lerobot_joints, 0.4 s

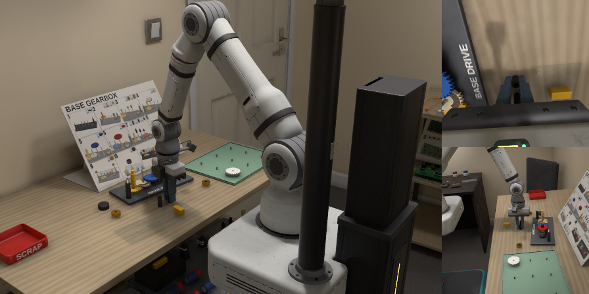R joints 8 41 116 -1 23 91, 523 -67 780, 0 0 -100, -99 15 0, 13. Torso joints 480. Base. Camera -466 941 1511, 57 -73 -37, -79 -61 0
{"j1.pos": 8.2, "j2.pos": 40.7, "j3.pos": 116.3, "j4.pos": -0.7, "j5.pos": 23.2, "j6.pos": 90.9, "grip.pos": 12, "t1.pos": 480.2, "forward.pos": 0.0, "left.pos": 0.0, "turn_left.pos": 0.0}

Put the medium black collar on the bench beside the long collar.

{"j1.pos": 8.2, "j2.pos": 40.8, "j3.pos": 116.3, "j4.pos": -0.6, "j5.pos": 23.1, "j6.pos": 90.9, "grip.pos": 21, "t1.pos": 479.9, "forward.pos": 0.2, "left.pos": 0.0, "turn_left.pos": 0.0}
